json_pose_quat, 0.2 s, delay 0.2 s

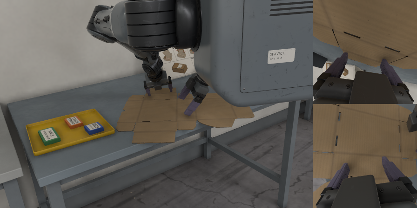R 516 74 816, 27 49 -83, 95 0 30, 94. L 737 144 808, 61 -20 -77, 14 98 -14, 94. Base. Camera -559 322 1264, 92 -11 -37, -14 -99 -6
{"right": {"position": [0.516, 0.074, 0.816], "rotation": [0.072, -0.648, -0.703, -0.283], "gripper": 0.094}, "left": {"position": [0.737, 0.144, 0.808], "rotation": [0.329, 0.045, 0.939, -0.089], "gripper": 0.094}, "base": [0.000, 0.000, 0.000]}

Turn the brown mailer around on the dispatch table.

{"right": {"position": [0.513, 0.079, 0.824], "rotation": [0.070, -0.648, -0.703, -0.283]}, "left": {"position": [0.741, 0.133, 0.817], "rotation": [0.326, 0.044, 0.940, -0.094]}}
